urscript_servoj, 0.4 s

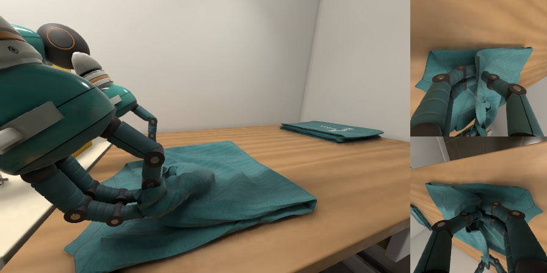R joints 130 6 -92 97 95 -100 10, 341 73 68, 30 -44 -85, -19 84 -50, 0, tips 0 -8 142, 12 9 144, -12 8 144. L joints 72 65 -40 106 -91 70 -22, 533 140 71, 17 -50 -85, 25 -81 53, 3, tips 0 11 143, 12 -10 144, -12 -9 144. Torso joints 406. Base. Head 0 15. Camera 192 0 182, 97 0 -26, 0 -100 0
servoj([2.2703, 0.1106, -1.6030, 1.6999, 1.6497, -1.7522, 0.1789]) # right
rq_move(255) # right
set_thumb([0.000, -0.008, 0.142]) # right
set_index([0.012, 0.009, 0.144]) # right
set_middle([-0.012, 0.008, 0.144]) # right
servoj([1.2562, 1.1401, -0.7041, 1.8542, -1.5848, 1.2173, -0.3784]) # left
rq_move(248) # left
set_thumb([0.000, 0.011, 0.143]) # left
set_index([0.012, -0.010, 0.144]) # left
set_middle([-0.012, -0.009, 0.144]) # left
set_torso([0.406])
set_base([0.000, 0.000, 0.0000])
set_head([-0.0010, 0.2634])

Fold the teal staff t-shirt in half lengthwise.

servoj([2.3043, 0.0328, -1.6674, 1.6006, 1.7093, -1.6942, 0.1386]) # right
set_thumb([0.000, 0.012, 0.130]) # right
set_index([0.012, -0.007, 0.137]) # right
set_middle([-0.012, -0.008, 0.136]) # right
servoj([1.2019, 1.1644, -0.6952, 1.8506, -1.5631, 1.1917, -0.4243]) # left
rq_move(255) # left
set_thumb([0.000, -0.013, 0.130]) # left
set_index([0.012, 0.007, 0.136]) # left
set_middle([-0.012, 0.007, 0.136]) # left
set_base([0.000, 0.000, 0.0001])
